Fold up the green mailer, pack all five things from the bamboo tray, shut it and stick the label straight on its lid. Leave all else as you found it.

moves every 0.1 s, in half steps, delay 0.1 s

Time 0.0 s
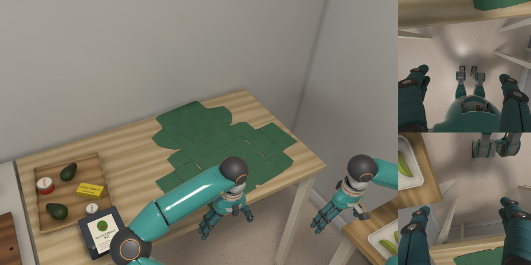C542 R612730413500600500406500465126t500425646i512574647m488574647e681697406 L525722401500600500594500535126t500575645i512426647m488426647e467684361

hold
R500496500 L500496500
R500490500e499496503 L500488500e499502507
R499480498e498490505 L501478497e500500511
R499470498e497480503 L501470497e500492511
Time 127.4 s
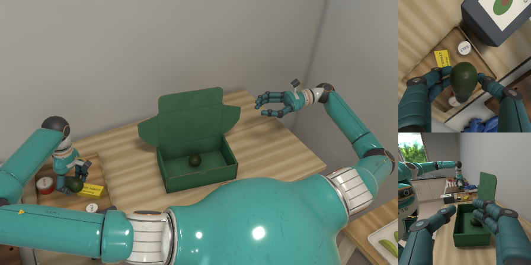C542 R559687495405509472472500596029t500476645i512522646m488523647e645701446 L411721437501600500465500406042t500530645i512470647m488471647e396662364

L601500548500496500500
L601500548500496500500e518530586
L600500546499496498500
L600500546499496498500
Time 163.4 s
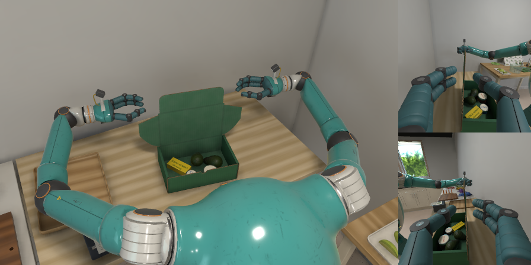C542 R544684516404500472472501596029t500476645i512522646m488523647e621699463 L456685490596500528528499404030t500524645i512478647m488477646e410692400

R465500489t500510497i500493498m500492498 L538500512t500494499i500505499m500504499e514520512
R437500481t500503500i500497500m500496500e487510501 L563500521t500499500i500501500m500501500e527534521
R427500477t500510497i500492498m500491498e483512501 L573502523t500495499i500504499m500504499e535540526
R431498477t500497501i500502501m500501500e481512502 L567500519t500485494i500512496m500512496e534534524
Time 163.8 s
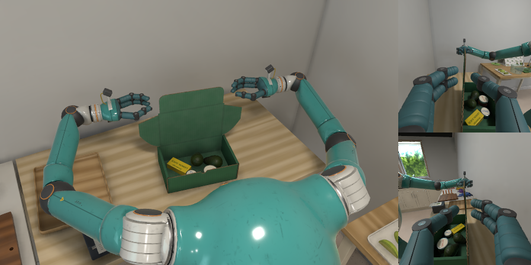C542 R537684514404500472472501596019t500482644i512518645m488518646e620700463 L463685492596500528528499404023t500520645i512481646m488480646e413695403

R453500483t500497501i500501501e486510502 L547502512t500499500i500501500m500500501e522520516
R475500491t500500502i500498501m500498501e492506501 L525500509t500495499i500505499m500504500e510506509
R490500498m500497501e498502501 L511498504t500502503i500500502m500500502e504500505
Ri500496500 Lt500500502m500503501e501500502
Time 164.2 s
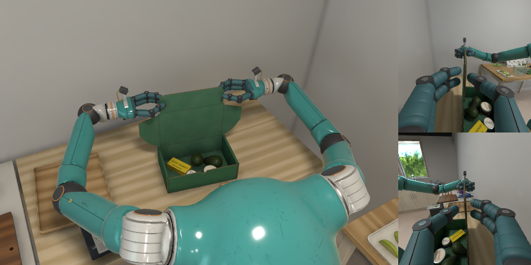C542 R526684511404500472472501596020t500481645i512518646m488518646e616702463 L474685495596500528528499404012t500514643i512486645m488484646e418700406

Rt500505500i500496500m500495500 Lt500500502i500502501m500503501
Rt500505500i500496500m500495500 Lt500497501i500504501m500504501
Rt500505500i500496500m500495500 Lt500496500m500505500
Rt500505500i500496500m500495500 Lt500495500i500505500m500505500
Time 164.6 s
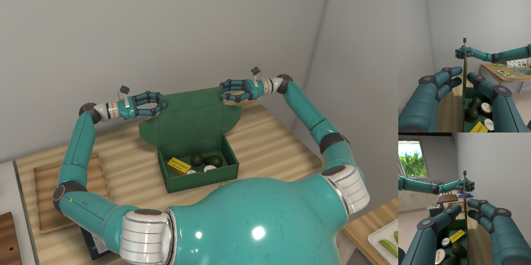C542 R526684511404500472472501596007t500488645i512512646m488511647e616702463 L474685496596500528528499404006t500512645i512489647m488489647e418700406

Rt500505500i500496500m500495500 Lt500495500i500506500m500506500
Rt500505500i500496500m500499500 Lt500497499i500503499m500503499
Rt500503500i500499500m500497499 Lt500485492i500511494m500511494
Rt500513493i500490495m500488494 Lt500474484i500519489m500520489
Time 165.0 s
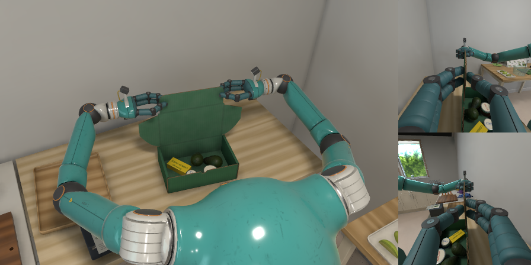C542 R526684511404500472472501596000t500492646i512509647m488509647e616702463 L474685495596500528528499404000t500510646i512492647m488493647e418700406

Rt500524485i500481490m500478489 L500500500t500470479i500523486m500523486
R499502498503500501500t500529479i500475486m500473485 L499502498503500501500t500471480i500522487
R502506495513500505500t500528480i500476487 L499506494513500505500i500523487m500523487
R504510489527500508500i500476487 L500510489525500509500t500471481
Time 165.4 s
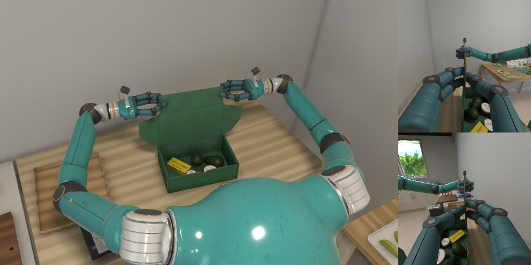C542 R526684510404500472472499596000t500494644i512508646m488508646e616703463 L474685495596500528528501404000t500507644i512494646m488494646e418701406

R505512487540500511500 L502512484540500511500
R506514484549500514500 L503514481550500515500
R507518482559502516500 L503518481558500518500
R507520482562502517500 L502522480562500521500
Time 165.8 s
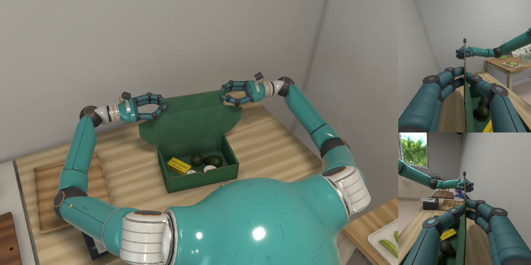C542 R527684507404499472473472592000t500494644i512508646m488507646e617706461 L475685492596499528527528408000t500507644i512493646m488494646e419704404

R507524482564500516500e505528482 L503526481563500521500
R506526484564500518500e504526483 L504528483563500521500
R505526487564500518500 L502530484563500521500
R506526489564500516500 L501530487563500521500e509526485
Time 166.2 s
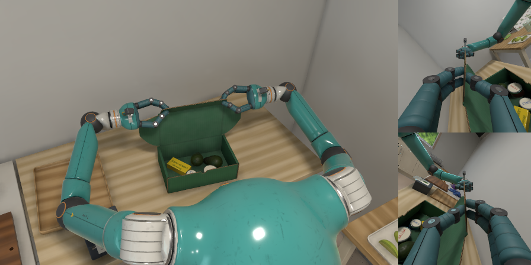C542 R528687503404499472481430569000t500495644i512508646m488508646e618712457 L477688488596499528521569431000t500507644i512493646m488493646e420710400

R504528489564500516500 L500530489563500521500e510524487
R503528492564500518500 L501532491563500521500
R502528495563500519500 L499532494563500519500
R501530497563500519500 L498534496563500519500
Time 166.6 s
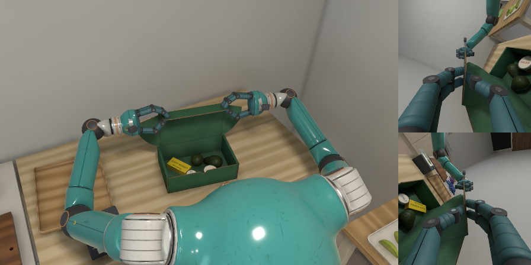C542 R529693500404499472494403524000t500495644i512508646m488508647e615719453 L477693485596500528507597476000t500507644i512493646m488493646e424718398

R501530502562500517500 L497534499563500521500m500525486
R502528504562500517500 L496532502562500521500
R500526504559500516500 L495532504558500518500
R501500502497500499500 L499500503500500500500
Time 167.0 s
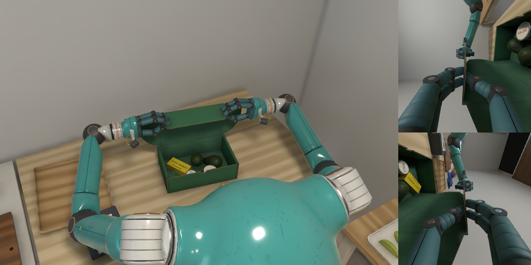C542 R529698500404499472506402483000t500495644i512508646m488508647e612722451 L477698484596501528495599515000t500507644i512493646m488493646e427720398

Rt500527482i500474486
hold
L499502503
hold
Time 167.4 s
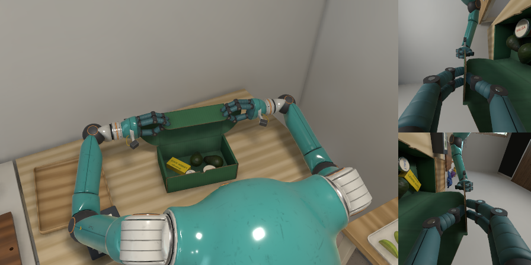C542 R529698499404499471506401484000t500495644i512508646m488508647e612723451 L477697484596501528495599516000t500507644i512494646m488494646e427721398

hold
Le490492498
Le482486495
R499500503 Le478482494
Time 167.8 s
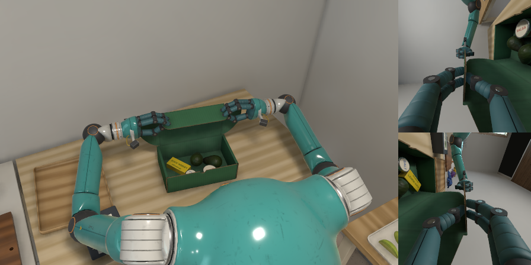C542 R529698499404499472506401484000t500495644i512508646m488508647e612723451 L477697485596500528495599515000t500507644i512494646m488494646e426720398

hold
hold
L498502501
hold
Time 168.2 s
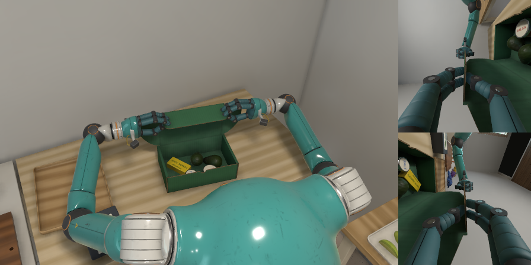C542 R529697500404499472506401484000t500495644i512508646m488508646e612723451 L477697485596500528495599515000t500507644i512494646m488494646e423718397

R500502500497500499500t500525484i500477488m500476487 L500500500t500474484i500522488m500522488
R499488503465500489500t500512494i500489495m500489495 L498488501467500490500t500488494i500510496m500510496
R499468507422502475500t500499500i500501500m500501500 L495472504422500477500t500501500i500499500m500499500
R497464508416502473500t500498500i500502500m500502500 L495468504417500475500t500502500i500498500m500498500
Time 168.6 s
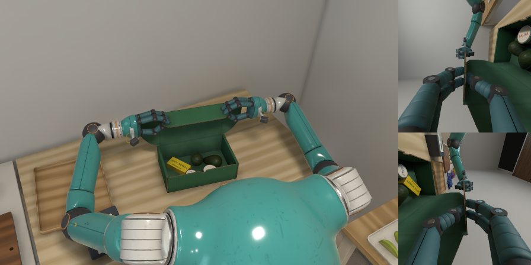C542 R529694500404500472497401511000t500493645i512509646m488509647e614720453 L477694485596500528503599489000t500508645i512493646m488493646e421715397

R497476508440500482500t500498500i500503500m500503500 L497478503440500482500t500502500i500497500m500497500e482472503
R499488507460500489500t500497500i500503500m500504500 L498488505460500487500t500503499i500497499m500497499e486480504
R498490505470500491500t500489500i500509500m500509500 L498490505470500491500t500509500i500491500m500490500
R519494509480500493500t500487500i500511500m500510500 L480496498480500493500t500512500i500488500m500488500
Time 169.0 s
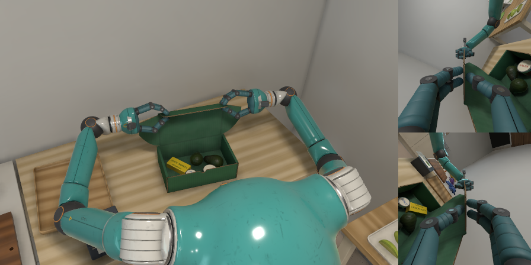C542 R528690502404500473487412545009t500488645i512514646m488514647e616717455 L476691486596500528513588455008t500513645i512487646m488488646e418711398

R548494516488500497500m500508500 L451496488489500496500t500510501
R565500520t500494500i500504500 L433500481495500498500i500495500
R567502519496500500500e532482499 L430500480496500500500
R554502518488504488500t500498501i500501501m500502500e537474499 L445502489482496503500t500502500i500499500m500498500
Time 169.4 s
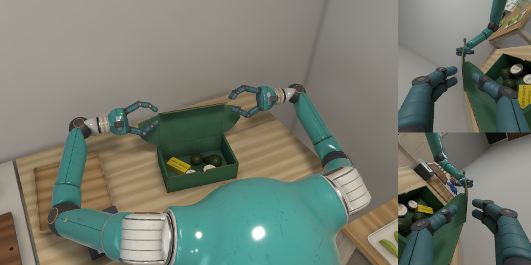C542 R538689505404500473486415550026t500478645i512522646m488521647e619715455 L466690483596500528514586450027t500522645i512478646m488479646e416709396

R532506519477510471500e540466502 L465506500464490511500i500499500
R517508519468516461500t500499500i500501500 L476508506454486515500
R512510519467518458500 L477510508451484517500
R514508518467516458500 L478508510449482518500e472436495
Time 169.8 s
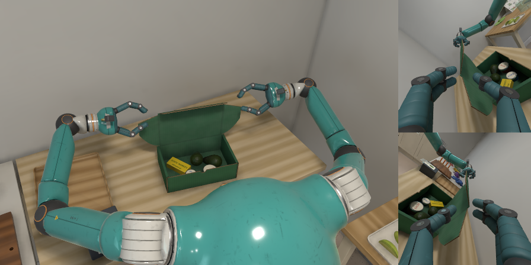C542 R545691509404519481473433569029t500476645i512523647m488523647e629705456 L458692484592519534513568427029t500524645i512478646m488477646e408699392

R515508520467516460500 L478508510449482518500e478434501
R513510520467516460500 L478510510451484517500e487440510
R513510520467516460500 L478510510451484517500
R513510520467516458500 L481510511451484517500
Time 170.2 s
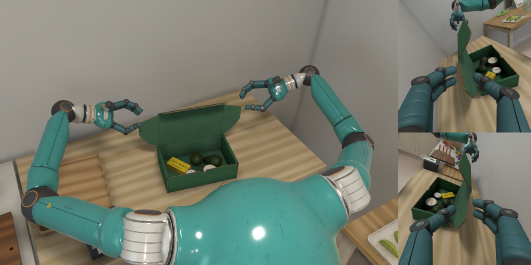C542 R548694513410540484466458584030t500476645i512523646m488523647e631696459 L453694485585540534516543411030t500524645i512477646m488477646e405689392

R513508520467518458500 L479508511451482517500
R511510519467518458500 L479510511449484518500
R511510519467516460500 L480510509451484517500
R508506514477512471500 L488506507464488513500
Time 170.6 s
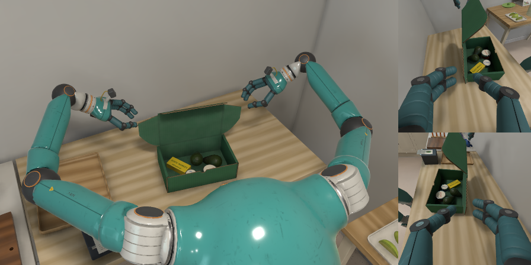C542 R551696518424562482470490595030t500476645i512523646m488523647e628685464 L448696487575562525524510403030t500524645i512477646m488477646e407679399

hold
L498500501
L499500498500500500500
Rt500501500i500499500m500498500 Lt500499500i500501500m500501500
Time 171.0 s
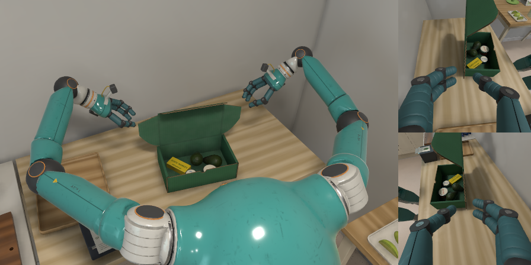C542 R552697519429567480473500596030t500476645i512523646m488523647e625681466 L447697488571567521528500404030t500524645i512477646m488477646e409675403

R486514497500498500500t500504499i500497499m500496499 L514514503t500498500
R465530494t500501500i500499500m500499500 L532532508499498498500t500489497i500508498m500508498
R451542488498498501500t500505499i500496499m500495499 L544544511t500497500i500503500m500503500
R451542488498498501500t500517494i500487496m500486496 L546544511t500490497i500509498m500508498
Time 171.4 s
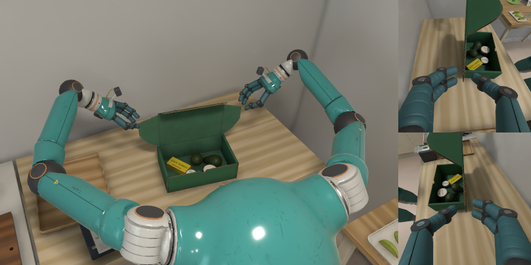C542 R546702517429567479472500596025t500479645i512521646m488520646e622684467 L453703489571567521528500404018t500517644i512482646m488482645e409678404

R461534491500498500500t500500501i500500501m500499500 L536534508t500503501i500498501m500498501
R475522493t500507498i500494499m500493498 L525522507t500502501i500499501m500499501
R488512497t500498503i500500502m500500502 L512510503t500499502i500502501m500502501
Rt500501502i500498501 Lt500498501m500503501
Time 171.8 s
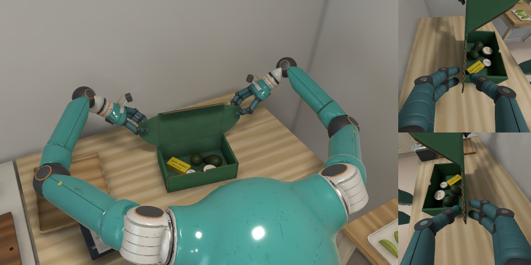C542 R540707516429567478471500596009t500487643i512514645m488512645e620687467 L458708491572567521528500404018t500518645i512483646m488482646e411681405

Rt500500502i500498501m500499502 L500502500t500496500i500505500m500504500
Rt500503501i500496501m500496501 Lt500495500i500504500m500505500
Rt500505500i500496500m500495500 Li500504500m500505500
Rt500505500i500495500m500494500 Lt500496500i500505500m500505500
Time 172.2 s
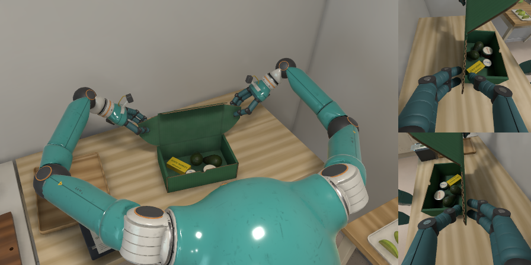C542 R540707516429567478471500596007t500488646i512512647m488511647e620687467 L458708491572567521528500404009t500513645i512488646m488487646e411681405

Rt500505500i500495500m500494500 Lt500496500i500505500m500505500
Rt500501500i500495500m500499500 Lt500496500i500505500m500505500
Rt500504498i500498499m500496498 Lt500496500i500502500m500505500
Rt500517491i500489494m500486493 Lt500498499i500502499m500502499
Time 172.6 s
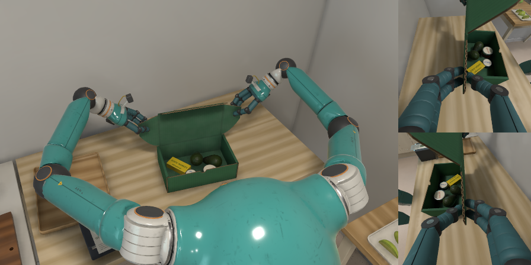C542 R540707516429567478471500596000t500491645i512507646m488507647e620687467 L458708491572567521528500404000t500509646i512492647m488492647e411681405

Rt500528483i500481489m500478488 Lt500486492i500512494m500511494
Rt500531479i500477487m500474485 Lt500475484i500521489m500520489
Lt500470480i500525486m500524486
hold
R502500495500508500500t500529480 L500500496500490500500e489492485
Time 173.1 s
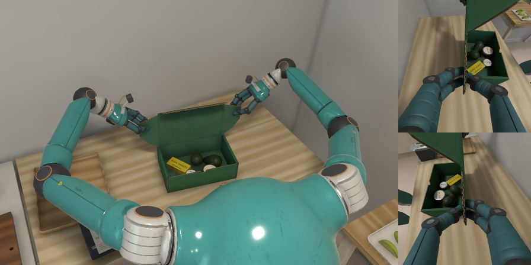C542 R540708516429567478471500596000t500493645i512506646m488507647e620687467 L458708491572567521528500404000t500507644i512493646m488493646e411681405

R502504490500520500500 L503504492498480501500t500472481e479494466
R502504484500530500500 L509504485498470501500
R498504481499534498500e555502472 L513504486500464500500
R498504479499540498500 L517504484500458500500
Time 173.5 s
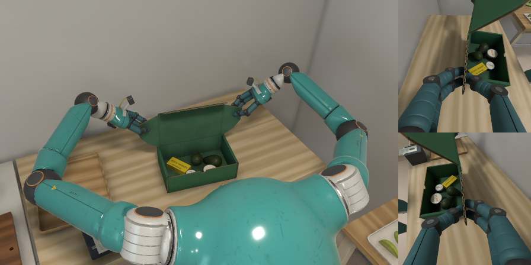C542 R540708514426567490487500599000t500493644i512506646m488507647e626689464 L459708489567567532544500410000t500507644i512493646m488493646e407680399

R494504476500548500500 L521504482500454500500
R493504473498552501500 L523504482497450499500
R490502472496550502500t500528482m500472485 L525502483497450497500
R489502474493546503500 L526502484497454493500
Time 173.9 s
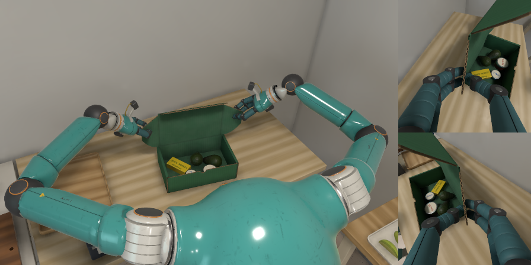C542 R540708510428568516521500598000t500494644i512506645m488508647e638687457 L462708486551568553572500431000t500506644i512493646m488492646e401676388

R487502475490542507500 L527502486495458489500
R486502478486540508500 L528502488492460486500
R482502479484540509500 L528502490493462483500
R481502482485540511500 L528502494495462483500
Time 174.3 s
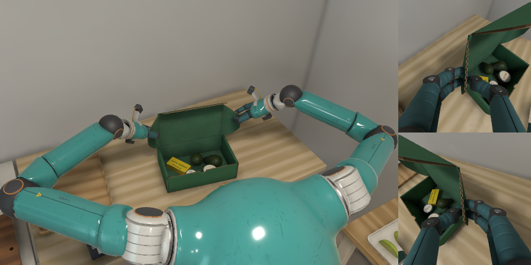C542 R539708505433567533550508586000t500493644i512506645m488508647e643684454 L465709483537567565590491457000t500506644i512493646m488492646e400672385

R479502481488540514500 L529502496495462485500
R475502482488540514500 L532504497497460484500
R474502485489542516500 L532504499500458480500e517534534
R471504489492546517500 L534504503502456480500e525556542
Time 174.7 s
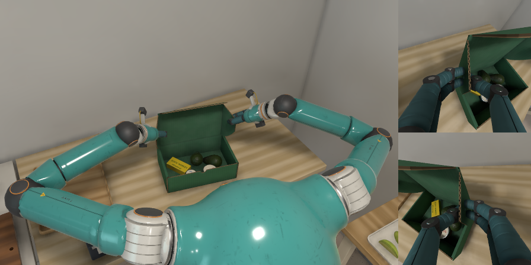C542 R535708502439565546572520567000t500493645i512506645m488507647e641687455 L470709482524564573597480485000t500507644i512493646m488493646e401676388

R470504491493546520500t500530480i500479489 L534504507505456481500e539584551
R473502494496538515500e443560514 L529504507504462485500e542582547
R481502497499526507500t500528482i500482491m500475487e448552510 L520502507503474492500t500473483i500521489m500522489e536556539
R497498503500498500500t500514493i500491496m500488495e482536495 L505500502498504501500t500487494i500510496m500511496e512534502
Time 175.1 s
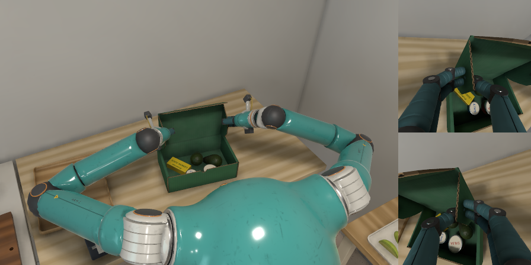C542 R530708500450561562586529541000t500492646i512506645m488507647e629700459 L475709483506560580594470515000t500508645i512494646m488492646e409692399

R517496508501466493500t500500499i500501500m500499500e530504478 L486498497495536509500t500500499i500499500m500501500e480502459
R527496512503450488500t500499500i500502500m500502500 L474496496497552512500t500502500i500498500m500498500
R526496515507450486500t500498500i500503500m500503500 L472496497497550514500t500502499i500497500m500497500
R522498516507454486500t500497500i500503500m500504500 L474498500500546515500t500503500i500497500m500496500
